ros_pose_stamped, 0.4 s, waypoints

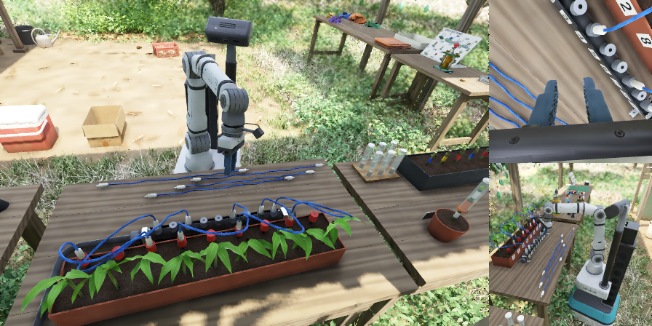R 491 184 178, 26 -2 -97, 90 -35 25, 28. Base. Camera 1111 208 726, -77 3 -64, -2 100 6
pose: {position: {x: 0.4905, y: 0.1843, z: 0.1776}, orientation: {x: 0.815, y: 0.564, z: 0.103, w: 0.082}}
gripper: {position: 0.0283}
base: {forward: 0.0000, left: 0.0000, turn_left: 0.000}

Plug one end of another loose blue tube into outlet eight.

pose: {position: {x: 0.4667, y: 0.0639, z: 0.1339}, orientation: {x: 0.727, y: 0.658, z: -0.050, w: 0.189}}
gripper: {position: 0.0251}
